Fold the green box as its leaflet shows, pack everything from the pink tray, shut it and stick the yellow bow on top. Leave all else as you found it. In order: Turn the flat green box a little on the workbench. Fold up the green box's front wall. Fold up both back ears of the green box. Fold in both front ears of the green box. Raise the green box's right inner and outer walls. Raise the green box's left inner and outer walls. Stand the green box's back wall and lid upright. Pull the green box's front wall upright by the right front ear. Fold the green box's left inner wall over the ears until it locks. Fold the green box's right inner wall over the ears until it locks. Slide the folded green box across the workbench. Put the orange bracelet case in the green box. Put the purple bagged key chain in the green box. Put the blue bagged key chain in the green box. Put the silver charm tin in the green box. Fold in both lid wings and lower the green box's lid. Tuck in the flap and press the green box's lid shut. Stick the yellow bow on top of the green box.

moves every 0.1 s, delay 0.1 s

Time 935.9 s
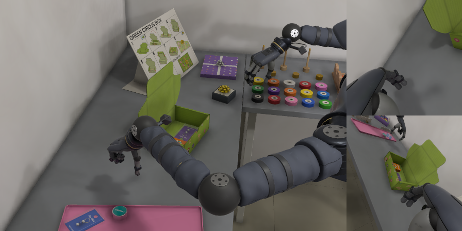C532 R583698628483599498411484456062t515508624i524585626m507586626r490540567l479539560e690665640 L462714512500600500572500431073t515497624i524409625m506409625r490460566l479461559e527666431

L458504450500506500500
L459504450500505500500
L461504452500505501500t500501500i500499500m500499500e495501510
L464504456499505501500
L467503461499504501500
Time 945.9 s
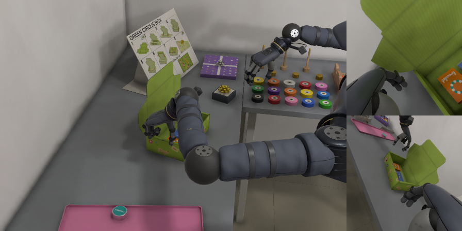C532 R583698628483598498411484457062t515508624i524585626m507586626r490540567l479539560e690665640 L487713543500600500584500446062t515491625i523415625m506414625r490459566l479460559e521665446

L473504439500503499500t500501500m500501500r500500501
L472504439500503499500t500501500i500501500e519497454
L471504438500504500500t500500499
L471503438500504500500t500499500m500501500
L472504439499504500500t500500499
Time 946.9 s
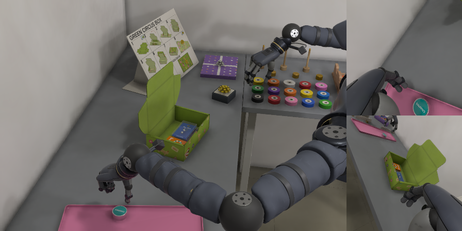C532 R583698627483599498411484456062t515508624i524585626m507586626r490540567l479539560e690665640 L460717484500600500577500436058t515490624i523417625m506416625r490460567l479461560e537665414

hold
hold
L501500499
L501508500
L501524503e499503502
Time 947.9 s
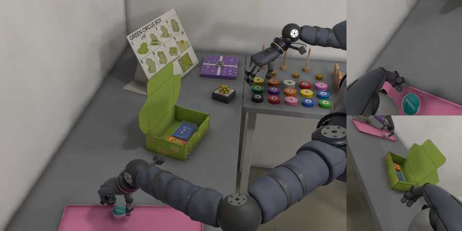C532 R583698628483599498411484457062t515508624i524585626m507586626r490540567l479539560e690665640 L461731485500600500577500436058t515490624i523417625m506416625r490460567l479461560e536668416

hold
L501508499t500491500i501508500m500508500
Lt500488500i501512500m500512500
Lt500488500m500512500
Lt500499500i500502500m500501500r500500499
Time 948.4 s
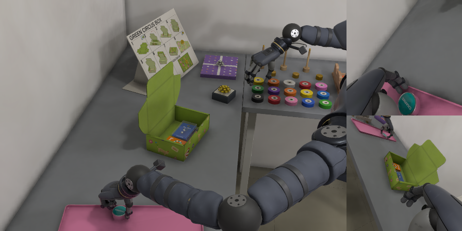C532 R583698628483598498411484456062t515508624i524585626m507586626r490540567l479539560e690665640 L460734486499600502577502436043t515481624i524421625m506425625r490460567l479461560e536669416

Lt500496499i499503500m500501499r500500498l500499499
Lt500490498i499505500m500504498r500500497l501500497
Lt501488498i499507500r500500497l501499497
Lt500488498i500509499m500508498r500500497
Lm500509498r500500497l501499497
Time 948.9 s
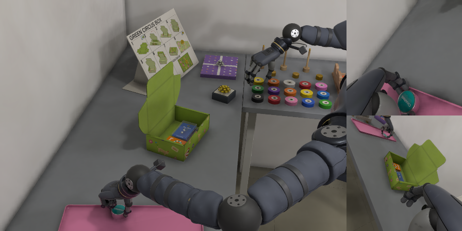C532 R583698628483598498411484457062t515508624i524585626m506586626r490540567l479539560e690665640 L460734486499600502577502436039t516477624i523423625m506424625r490460563l479461557e536669416

Li500509499m500510498r500500497
Lr500500497
Lt500489498r500500497l500500498
Ll500500498
Lr500499497l500500498
hold
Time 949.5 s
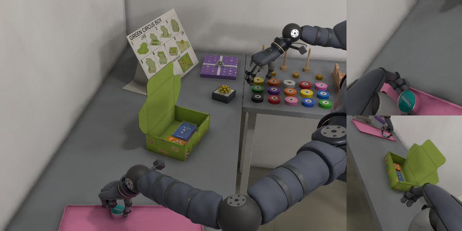C532 R583698628483598498411484457062t515508624i524585626m507586626r490540567l479539560e690665640 L460734486499600502577502436038t516478624i524424625m506425625r490459558l479460552e536669416

hold
L499501500500500500500r499499499l500499499
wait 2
Lt500487497m500508498r500499499l500499499
L500500500500500500500
hold
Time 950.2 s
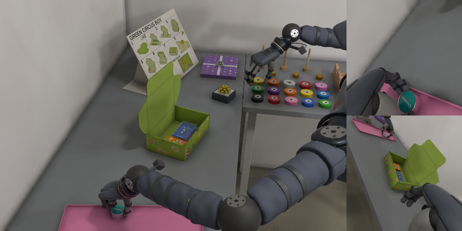C532 R583698628483599498411484456062t515508624i524585626m506586626r490540567l479539560e690665640 L460734486498600502577503436038t516478624i524426625m506426625r490458556l478459551e536669416

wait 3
Lt500494499i499503500m500504499
Lt501500500i500499500m500501500
Lt500501500i500498500m500498500
Lt500502500i500497500m500497500
Lt500503500i500496500m500496500
hold
Li501496500
hold
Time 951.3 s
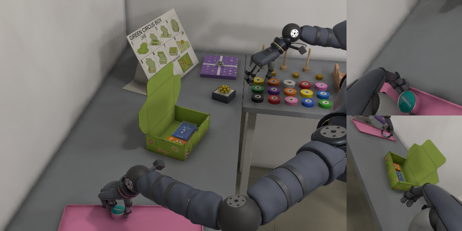C532 R583698628483599498411484456062t515508624i524585626m507586626r490540567l479539560e690665640 L460734486498600502577503436046t516483624i524423625m507422625r490458556l478458550e536669416

Lt500506500i500492500m500495500r500502502l500501501
Lt499506500i500491500r500502506l501502505
Lt499506500i499491500r500501505l500502504
Li500498500r500500504l501501506
Li500502500r500500502l500501504
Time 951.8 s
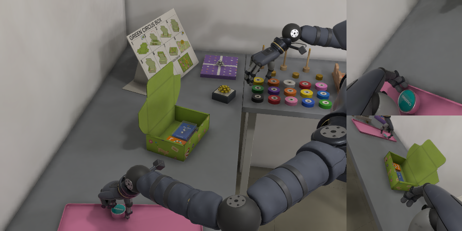C532 R583698628483599498411484456062t515508624i524585626m507586626r490540567l479539560e690665640 L460734486498600502577503436058t515488624i524414625m507417625r490460560l479460554e536669416

Li500504500r500500502l501501504
L501492500498500499500r500500502l500500502
L502478499497500498500r500500502l500500502
L502465498r500500502
L502459498r500500502
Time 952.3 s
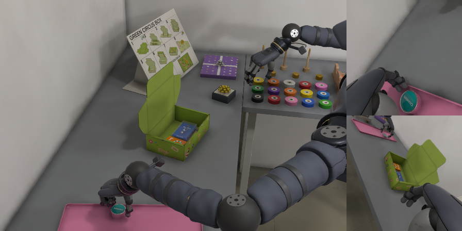C532 R583698628483599498411484457062t515508624i524585626m507586626r490540567l479539560e690665640 L460728486500600500577500436058t515490624i524416625m507417625r490459564l478461559e536667416

L501466499
L500483500
hold
hold
hold
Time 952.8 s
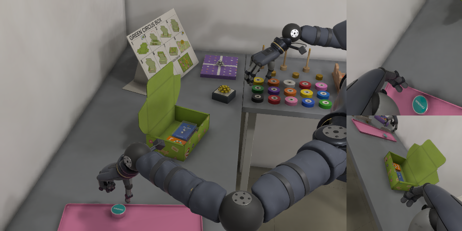C532 R583698628483599498411484456062t515508624i524585626m507586626r490540567l479539560e690665640 L461717486500600500577500436058t515490624i524416625m507417625r490459566l478461560e537665415

L499516502
L497531504
L497536504
L497530503
L499525502
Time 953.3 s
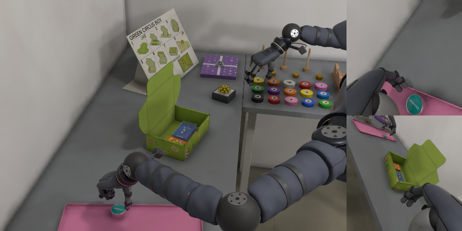C532 R583698628483599498411484456062t515508624i524585626m507586626r490540567l479539560e690665640 L460728487500600500577499436058t515490624i524416625m507417625r490459566l478461560e535669417

L500521500
L501513500e499499501
L501508499e499498501
Lt500491500i500509501m500509500
Lt500488500i500512501m500512500
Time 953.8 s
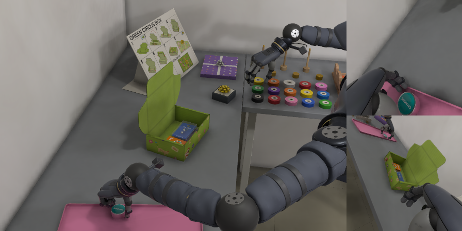C532 R583698628483598498411483457062t515508624i524585626m507586626r490540567l479539560e690665640 L459734487499600501577502436058t515490624i523418625m507417625r490459566l478461560e535670418

Lt500488500i500512501m500512500
Lt500499500i500503500m500501500
Lt500496499i500505499m500501499r500500499l501500498
Lt501490498i500506499m500504498r500500497
Lt501487498i499508499m499506498l501499497
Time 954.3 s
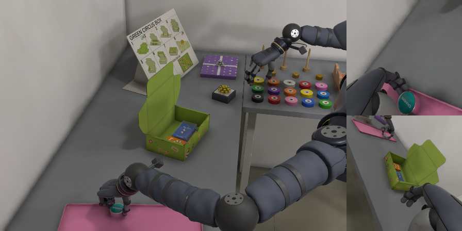C532 R583698628483598498411484457062t515508624i524585626m507586626r490540567l479539560e690665640 L459734488498600502577502436041t515480624i524421625m507425625r490459565l479461559e535670418

Li499510499m499508498r500500497
Lt500490498m500509498r500500497l501500497
Lt499490498i500510499m500511497l500500498
Lr500500497l500500498
Lt499489498i500508499r500500497l500500498
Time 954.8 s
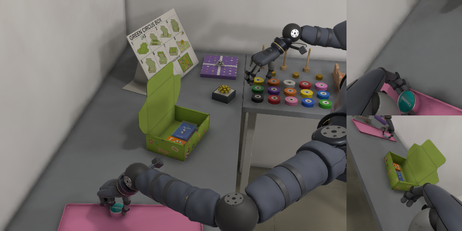C532 R583698628483598498411484457062t515508624i524585626m507586626r490540567l479539560e690665640 L459734488498600502577502436038t516478624i524425625m506425625r490460560l479460555e535670418

hold
Lr500499497l500499498
hold
hold
L502487498r499499499l500499499
L502467498
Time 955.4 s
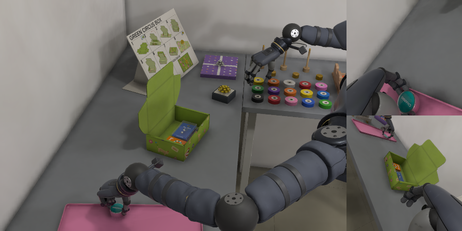C532 R583698628483598498411484457062t515508624i524585626m507586626r490540567l479539560e690665640 L459733488499600501577501436038t515478624i524426625m506426625r490459557l478459552e535670418

L501452502i499504500r500499499l500499499
L504454507
L509463518500499500500
L513473529500498500500
L519485541500497500500e489493515
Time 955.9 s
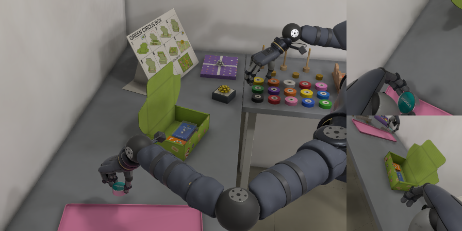C532 R583698628483599498411484456062t515508624i524585626m507586626r490540567l479539560e690665640 L463712494500600500578500437038t515479624i523426625m506426625r490458556l478458551e534664418

L524493552500496500500
L528498558500495500500
L528500559500495500500
L528501559500496500500t499487497r499499500e481500540
L528501559500496499500e482497544
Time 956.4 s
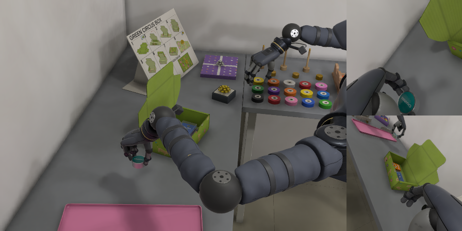C532 R583698628483599498411484456062t515508624i524585626m507586626r490540567l479539560e690665640 L476710524500600500583500444038t515479624i523426625m506426625r490458556l478458551e525664434

L528500559500495500500e484496547
L528499559500495500500
L529500559500495500500
L528500559500495500500
L528501558500496500500e498500559
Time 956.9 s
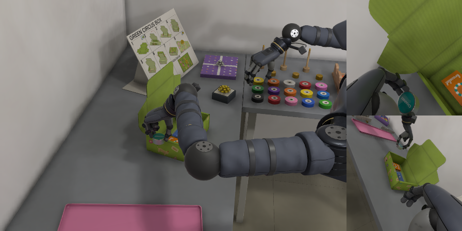C532 R583698628483599498411484457062t515508624i524585626m507586626r490540567l479539560e690665640 L491710556500600500587500452038t514479624i523427625m506426625r490457556l478458551e518663462

L527503556500496500500e502498556
L521513542501497500500
L513525527501498500500
L505533512
L501537502
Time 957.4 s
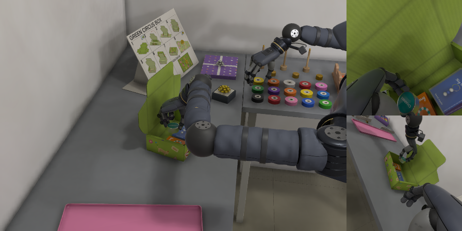C532 R583698628483599498411484457062t515508624i524585626m507586626r490540567l479539560e690666640 L501719575500600500590500456038t514479624i523427625m506426625r490457556l478458551e520667483

L500531499
L500522499
L500511500
hold
Lt501486497m501508498
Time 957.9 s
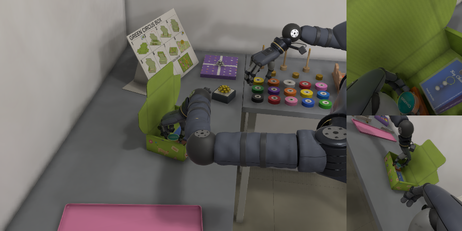C532 R583698628483598498411484456062t515508624i524585626m507586626r490540567l479539560e690666640 L501729575500600501590500456038t514479624i523427625m506427625r490457556l478458551e521673483

L500502499499500500500
hold
hold
L500500500500500500500
hold
hold
hold
L500500500
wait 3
R493497500501497502500 Lt501490499i500503500m500506499
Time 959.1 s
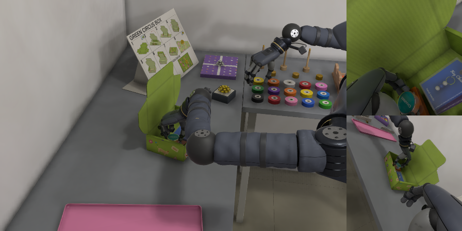C532 R583698628483599498411484456062t515508624i524585626m507586626r490540567l479539560e690666640 L501729575500600500590500456038t514479624i524427625m507426625r490457556l478458551e521673483

R486494500501493505500 Lt500497500i500501500m500502500
R482493500501492506500 Lt500501500i500499500m500499500
R483494499502492506500 L500499500t500502500i500498500m500498500
R483494499502492506500 L500492499t500503500i500496500m500496500
R483493500502492505500 L500481499t500504500i500495500m500496500
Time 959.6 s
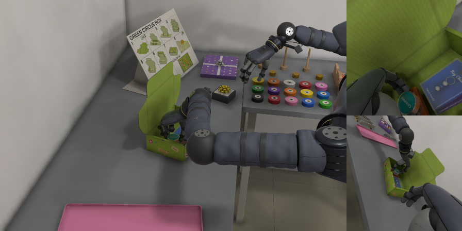C532 R575695627475597498419477446062t515508624i524585626m507586626r490540567l479539560e681674643 L501729575500600500590500456042t514481624i524425626m507424625r490457556l478458551e520672483

R483493500502492505500 L500465499500502501500t500506500i500495500m500495500r500500503l500500503
R484493500502492506500 L500454498501505502500t501503500i500497500m500498500r500501504l501502505
R484493499502492506500 L499457495502511504500t501503500i500498500m500498500r500502507l500501503e496479483
R483493499502492506500 L499468493503517507500t501502500i500498500m499498500l501502505e496484476
R483494499502492506500 L499478492503521508500t500502500r500500503
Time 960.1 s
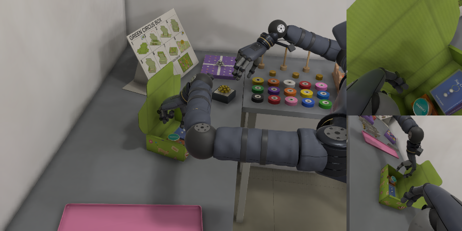C532 R567692628466594496430472435062t515508624i524585626m507586626r490540567l479539560e672680644 L500711574496600502586504448051t515486624i524420626m507420625r490458560l478460555e519665479

R483494500502492506500 L498483491504523509500t500502500r500500502
R483494500502492505500 L498484490505525510500r500500502l500500502
R483493500501492505500 L498484489505527511500i500499500m500499500
R483493500501492506500 L498484489505528511500t500501500
R483493500502492506500 L497484489505528510500t500501500i500499500r500501501
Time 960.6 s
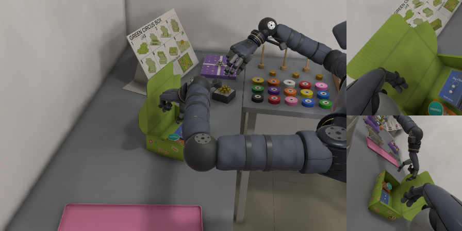C532 R557688627457590493445467423062t515508624i524585626m507586626r490540567l479539560e658686644 L499700569480597516549524416056t515489624i524418626m506418625r490459565l478461559e519663458

R483494500502492506500e486503499 L498485489505528510500i500499500l501500500e504494470
R483494500502492506500e478501499 L497485489505527511500t500501500i500499500m500499500
R484493500502492505500e477504497 L497485489504526511500t500501500
R484494500502493505500 L496485489504526510500t500502500i500499500m500498500
R484494501502493505500 L496485489505526510500e503520489
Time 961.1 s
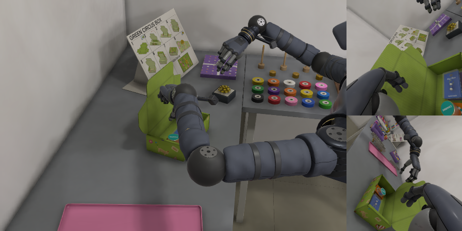C532 R547684627449585489461465415062t515508624i524585626m507586626r490540567l479539560e646687643 L497692564474590535497535407058t515490624i524417626m506417625r490460566l479461559e521661446

R483494500502492505500 L497485490505527511500i500498500e502530496
R483493500502492506500 L496486489505528511500e501525502
R483493500501492506500 L496485489505529511500t500501500m500499500e499514508
R483494500501492506500 L497484490505529511500
R484494500502492505500 L497484491505527511500
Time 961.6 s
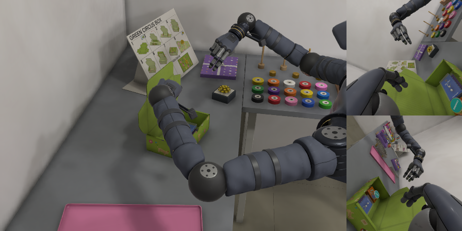C532 R538681627442580483478464409062t515508624i524585626m507586626r490540567l479539560e633686640 L495683559480581555447538424061t515491624i524415626m506415625r490460566l479461559e521671447

R489496500502495504500 L498490493503519508500
L499496497
hold
L501499501500500500500
hold
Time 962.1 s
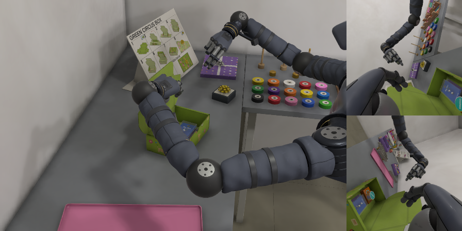C532 R534679627440577481485465407062t515508624i524585626m506586626r490540567l479539560e629685639 L495679557486578562428535440062t515492624i524415626m506415625r490460566l479461559e520672451

hold
hold
B501500503
B504500512
B508500523
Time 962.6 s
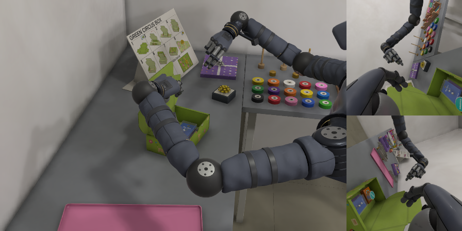C532 R534679626440577481485465407062t515508624i524585626m507586626r490540567l479539560e627685639 L494679557486578562428535439062t515492624i524415626m506415625r490460566l479461559e520672450

R497500499 L498501499 B509500526
L498501498 B505500516
R501500500 L501500500
hold
hold
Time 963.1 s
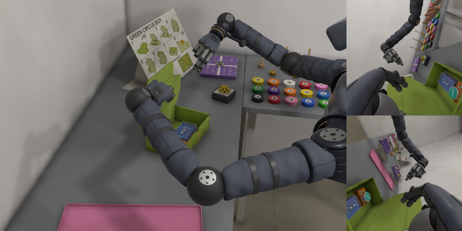C532 R524679621441578477490465407062t515508624i524585626m506586626r490540567l479539560e619685639 L489680549482577561432535436062t515492624i524415626m506415625r490460566l479461559e521672445

hold
hold
hold
hold
hold
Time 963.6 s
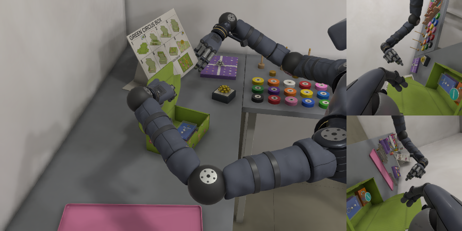C532 R525679621441577477490465407062t515508624i524585626m507586626r490540567l479539560e619685639 L489679549482578561432535436062t515492624i524415626m506415625r490460566l479461559e521672445

hold
hold
R500504500e500505500 L500504500e500505500
R501512500e500513500 L501512500e500513500
R500520500e500520500 L500520500e500520500
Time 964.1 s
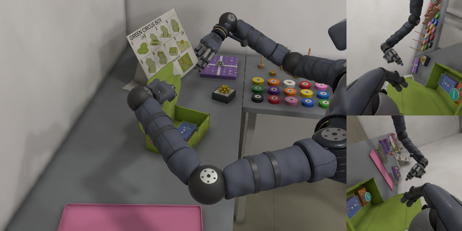C532 R525681621441577477490465407062t515508624i524585626m507586626r490540567l479539560e619688639 L490681549482577561432535436062t515492624i524415626m506415625r490460566l479461559e521675445

R499523500e500522500 L499523500e500522500
R500520500e500520500 L500520500e500520500
R501512500e500513500 L500512500e500513500
hold
hold
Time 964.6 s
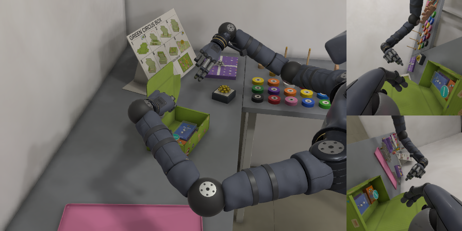C532 R525690621441577477490465407062t515508624i524585626m507586626r490540567l479539560e619696639 L489690550482578561432535436062t515492624i524415626m506415625r490460566l479461559e521683445

hold
hold
R482503508500498500500 L483503509500502500500
R465506516499496500500 L467506518501504500500t500501500i500499500
R459509517499495500500 L462510522501505499500
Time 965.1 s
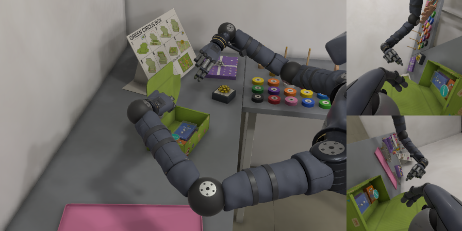C532 R520690623441577476492465407062t515508624i524585626m507586626r490540567l479539560e611693636 L485690552483577561431535437062t515492624i524415626m506415625r490460566l479461559e520682454

R465511514500495501500 L467512519501505500500
R479506508500497502500 L481506512501503501500
L493501504
hold
R500500500
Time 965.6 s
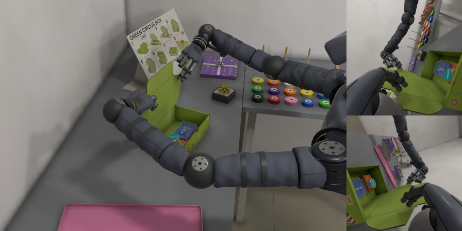C532 R508694628442576471498464407062t515508624i524585626m506586626r490540567l479539560e599685630 L474694559488576563427536442063t515492624i524414626m506415625r490460566l479461559e519681469

hold
hold
hold
R495501491t500502500i500499500m500499500 L504501509t500499500
R491502484500502499500t500507500i500497500m500497500r500500498l500501499 L508502518500498500500t500495500i499502500m500503500r500500499
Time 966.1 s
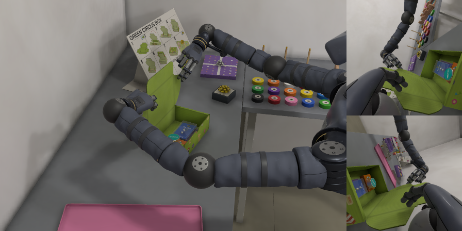C532 R508694628442576472498464407062t515508624i524585626m507586626r490540567l479539560e598685630 L474694559487576563427536442063t515492624i524414626m506415625r490460566l479461559e519681469

R492502482500507497500t500502500i500499500m500499500r500500499 L510502518498493498500t500497500i500502500r501500500e500502495
R496501485499513496500t500507500i500497500m500497499r500500498l500500499 L510501512497487496500t500495500i500504500m500505500r500500501e499501483
R502500488497519494500t501511499i499495500m500495499r500500497l500500497 L511499505497481494500t500501500i500504500m500505500r500500501e500501471
R505499489496524492500t501517498i499492499m500492498e531516516 L511499502496476493500i500508500m500508500
R506500490496525491500m499493499r500500497l501500497 L511500502494474492500i500512500m500512500
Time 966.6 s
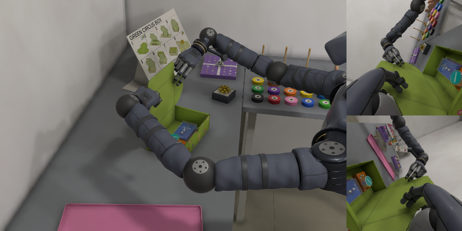C532 R505695621443580481479463409055t514512624i524582626m507583625r490540564l479539558e604693632 L478695565480580557441537428057t514490624i524418626m506419625r490460566l479461559e519681463

R505500489496524490500t502516498i500492499m499491499r500500497l501501498 L511500503494475491500t502500500i500505500m500505500
R503500489496522490500t502514498i500493500m499492500l501501498 L511501504495478490500i500506500m500505500
R502500489497519491500t502513498i500493500m500492500r500500497l500500498 L511501504495481491500i500506500m500505500
R502500489497515492500t502512497i500494499m500493499r500500497l500500498 L510501503495485493500
R503500489498511494500t502512497i500494499m500494499l500500498 L510501504496490495500i500507500m500505500
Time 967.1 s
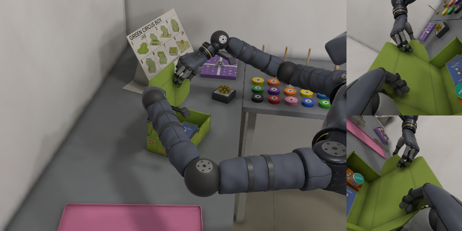C532 R508696616454589499436466431026t514528623i523569625m506569624r491540560l479540554e615694638 L484696566473589537484534407047t513493624i524430626m506431625r490460566l479461559e519671453

R503500490499507495500t502511497i500494499m500495499r499501498l500501498 L509502504497493496500i500506500m500505500
R502501490500504497500m500496500 L509502504497496498500i500506500m500505500
R501501490503497499500t502508499i500497500m500496500l500501499 L509502504497503502500i500507500m500505500
R501502490506490502500t502509498i500497500m500497500r500501499l500501499 L509503505498510505500i500507500m500505500
R501501490507486504500t502509498i500497500m500497500 L509503506499513508500i500507500m500505500e499502506
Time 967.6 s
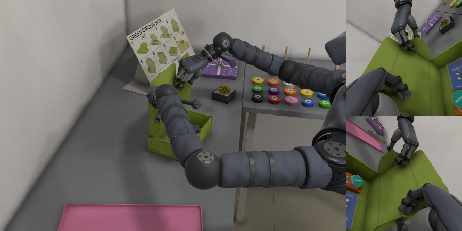C532 R510697611459591503431471434012t515535622i523562624m506562623r490541557l478541552e615693638 L488696567473591531489530405040t513494624i524440626m506438625r490460566l479461559e519669455

R501501492506488504500t502510498i500496500m500496500r500501499 L508503505499512507500i500507499m500505500e499501506
R500500495503493502500r500502499 L505501504499507504500i500507499m500505500e499503505
Rt501508498i500497499m500497499 Lm500505500e500501501
Rt501508498i499496499m500496499 Lm500506500
Lt501491500m500501499r500500499
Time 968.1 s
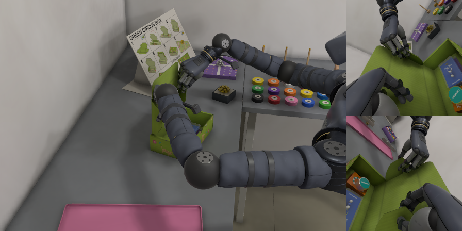C532 R510697609455589503441473424002t515541621i523559624m506558623r490543556l478542551e614694638 L491697569470589534475527407032t514495624i524449625m506446626r490460566l479461559e519669456

R500500500500500500500i499496499 L500500500t502485500i499503499m500503498r500500498l500500499
Rt502509497i500495499m500498500 Lt502478498i498506497m499504496r500500497l500500497
Lt502479498i498506497m499505497r500500497
Ri500495499 Lt501480497i498506498m499508498r500500497
Rt502510496i499494498m500498499 Lt501485498i499506499m500507499r500500497l501499498
